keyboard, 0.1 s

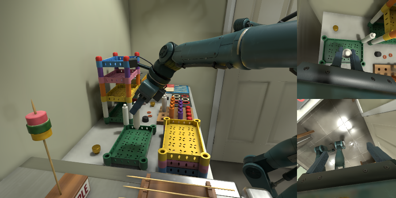R 497 146 912, 0 100 0, 48 0 88, 110. L -47 216 471, -54 82 19, 32 0 95, 21. Base. Camera 379, -1 36 93, 100 2 0

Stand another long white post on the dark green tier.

L> a12 f6 s23 x21
